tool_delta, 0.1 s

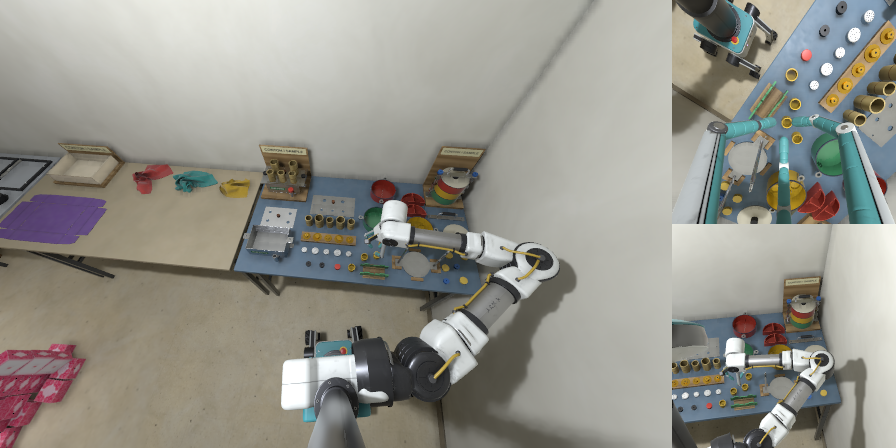R 170 892 409, -5 100 5, -3 -5 100, 28, tips 0 -20 199, 18 10 200, -18 10 200. Base. Head -4 59. Camera 1103, 0 86 51, 100 0 0

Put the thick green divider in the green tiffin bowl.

R497482505506494497501t500499500i500500500m500500500 B500500500
